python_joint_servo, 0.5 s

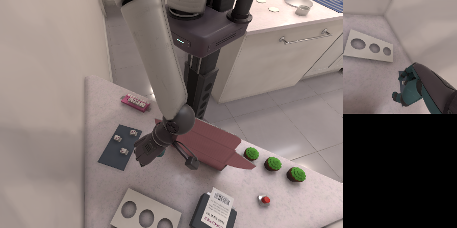R joints -25 65 28 95 94 -51 -67, 440 292 157, -21 -18 -96, 97 -13 -19, 22, tips 15 21 124, 15 72 126, 7 43 74, -10 40 66, -21 39 60. Torso joints 930. Base. Camera 513 475 693, -36 -44 -82, -78 63 1
arm.servo_j([-0.439, 1.136, 0.494, 1.657, 1.646, -0.883, -1.176])
arm.gripper.move(0.022)
arm.move_thumb(0.015, 0.021, 0.124)
arm.move_index(0.015, 0.072, 0.126)
arm.move_middle(0.007, 0.043, 0.074)
arm.move_ring(-0.010, 0.040, 0.066)
arm.move_little(-0.021, 0.039, 0.060)
torso.move(0.930)
base.move(0.000, 0.000, 0.000)

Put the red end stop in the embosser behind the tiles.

arm.servo_j([-0.692, 1.245, 0.552, 1.411, 1.605, -0.978, -1.407])
arm.move_little(-0.021, 0.040, 0.059)
